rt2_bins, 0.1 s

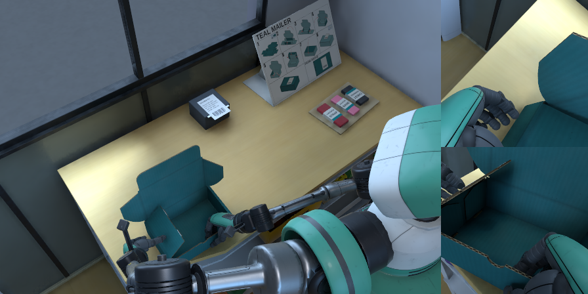R 341 305 29, -15 43 -89, 96 27 -2, 0, tips 15 41 123, 18 53 124, 5 53 124, -12 52 120, -27 51 108. L 399 469 87, 36 -74 -57, -48 -67 57, 61, tips 14 -8 124, 21 -84 125, 4 -84 125, -12 -84 122, -27 -86 109. Base. Camera -179 516 1205, 56 -26 -78, -43 -90 0

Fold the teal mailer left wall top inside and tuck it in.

0 128 128 128 128 128 128 255 128 128 128 128 128 128 128 128 128 128 128 128 128 128 128 128 127 124 142 129 134 112 128 126 127 127 129 128 128 128 128 128 128 128 128 130 128 128 128 128
